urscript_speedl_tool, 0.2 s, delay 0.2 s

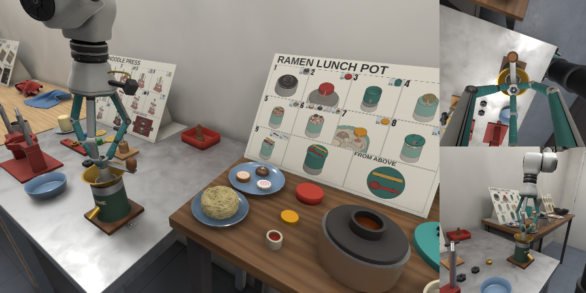R -256 279 471, -13 99 0, -74 -9 -67, 20, tips 0 -15 199, 15 9 199, -14 9 199. Camera 441, 0 47 88, 100 0 0

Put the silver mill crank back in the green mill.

speedl(in_tool([0.000, -0.002, 0.018, 0.11, 0.17, 0.01]), a=5)
rq_move(219)
set_thumb([0.000, 0.000, 0.000])
set_index([0.000, 0.000, 0.000])
set_middle([0.000, 0.000, 0.000])
